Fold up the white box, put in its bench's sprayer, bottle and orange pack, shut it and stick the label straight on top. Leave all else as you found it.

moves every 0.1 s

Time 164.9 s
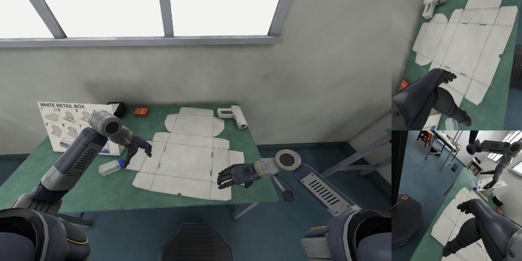C548 R542641300486599499401486496096t515488623i521606624m504606625r487607622l472604602e617599241 L436629323471591469438458434096t515512623i521394624m504394625r487393622l472396602e391601266 E500548

L485513489491527493500
L486512490492527491500
L487511491495526489500
L488510491497525487500e496499492
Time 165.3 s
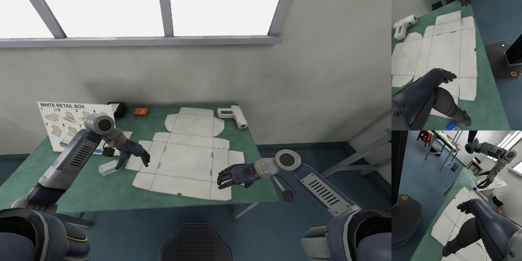C548 R542641300486599499401486496096t515488623i521606624m504606625r487607622l472604602e617599241 L430635319471591471413462469096t515512623i521394624m504394625r487393622l472396602e390602263 E500548

L489509492499524486500e496498493
L490508494501522485500e497499494
L492507495502520484500e498499494
L492506496503518484500e498499494
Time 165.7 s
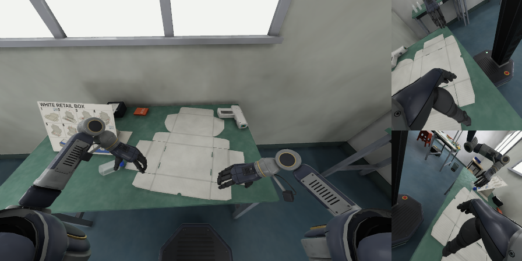C548 R542641300486599499401486496096t515488623i521606624m504606625r487607622l472604602e617599241 L426639317484597480401484502096t515512623i521394624m504394625r487393622l472396602e389601260 E500548

L493505497505515485500e498499495
L495504498506513487500e499500495
L496503498506511488500e499500496
L497502498506509489500e499500496
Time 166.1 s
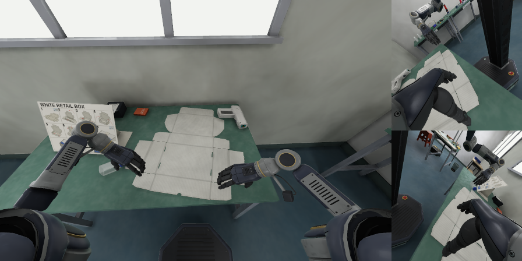C548 R542641300486599500401486496096t515488623i521606624m504606625r487607622l472604602e617599241 L424641316502599489402504522096t515512623i521394624m504394625r487393622l472396602e388601257 E500548

L497501499505506491500
L497501499504504493500e499499498
L498501499503503496500
L499500499502502498500
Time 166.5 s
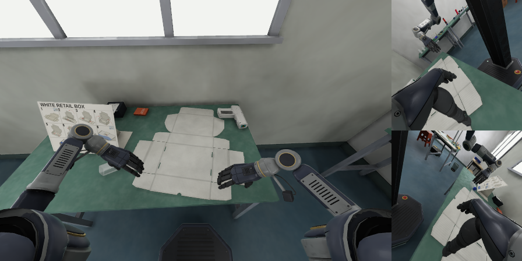C548 R542641300486599499401486496096t515488623i521606624m504606625r487607622l472604602e617599241 L424642316512599495405513530096t515512623i521394624m504394625r487393622l472396602e388601256 E500548

hold
hold
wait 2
L501499499
hold
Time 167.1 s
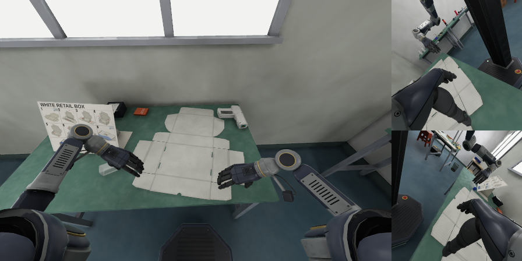C548 R542641300486599499401486496096t515488623i521606624m504606625r487607622l472604602e617599241 L424642316513599496406514530096t515512623i521394624m504394625r487393622l472396602e388601255 E500548

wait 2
Lm500502500
Li498500500m500519499r500511501l500502501
Li496500500m500544485r500542494l502524507
Li495500500m501555462r502563467l506554496
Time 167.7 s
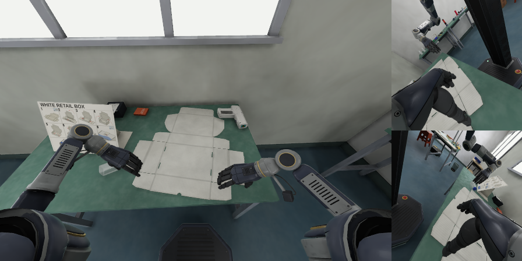C548 R542641300486599499401486496096t515488623i521606624m504606625r487607622l472604602e617599241 L424641316513599496406514530085t515512623i518395624m504429617r487424620l473412608e388601255 E500548

Lm502540457r503550448l507561468
Li498500500m502517470l505538455
Lm501504488l501511465
Lm500501494l500500486
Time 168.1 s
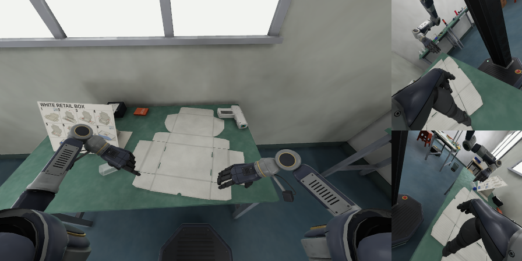C548 R542641300486599499401486496096t515488623i521606624m504606625r487607622l472604602e617599241 L424641316513599496406514530072t515512623i515395624m506456579r490461571l478462564e388601255 E500548

Lm500500495r500499495l501500495
Rm500498500 Ll501499497
Ri498500500m500481499r500489501l500498501 Lr500500498l501500499
Ri496500500m500456485r500458494l502476507 Lr500500499l500499499
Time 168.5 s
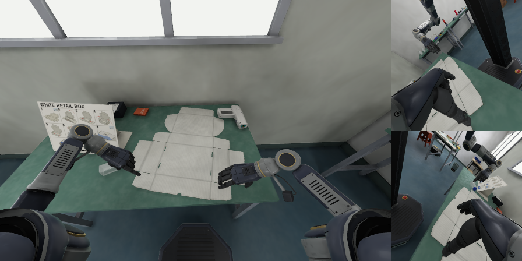C548 R542641300486599499401486496096t515488623i520606624m504593625r487599622l472602603e617599241 L424641316513599496406514530072t515512623i515394624m506456574r490460567l479462561e388601255 E500548

Ri495500500m502445462r502437467l506446496
Rm502460457r503450448l507439468
Ri498500500m502483470r502478457l505462455
Rl501489465
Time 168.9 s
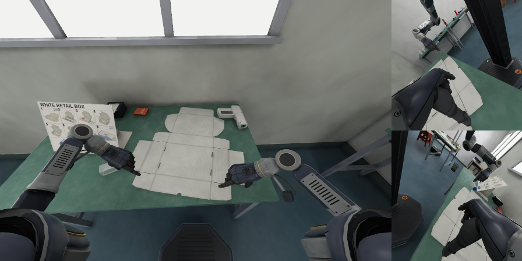C548 R542641300486599499401486497072t515488623i516605624m506544580r490540572l479537570e617599241 L424641316513599496406514530072t515512623i515394624m506456574r490460566l479461560e388601255 E500548

Rm500499494l500500486
Rt500501500i500499500m500500495r500501495l500502494 Lt500499500i500501500
R501504499t500509501i500491501 L500504499t500491502i500509502e498497500
R501511499t500513501i500488501 L500511499t500488501i500512501e496494500
